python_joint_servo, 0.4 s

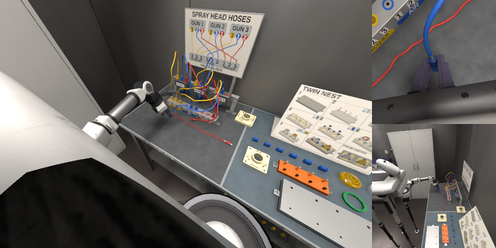R joints -102 88 88 91 71 72 45, 636 404 91, 40 -27 -88, -52 -85 2, 13. Torso joints 666. Base. Camera 237 42 595, 56 36 -75, 53 -85 0
arm.servo_j([-1.778, 1.543, 1.541, 1.584, 1.234, 1.253, 0.791])
arm.gripper.move(0.013)
torso.move(0.666)
base.move(0.000, 0.000, 0.000)

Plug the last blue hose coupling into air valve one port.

arm.servo_j([-1.748, 1.383, 1.445, 1.465, 1.139, 1.166, 0.942])
arm.gripper.move(0.000)
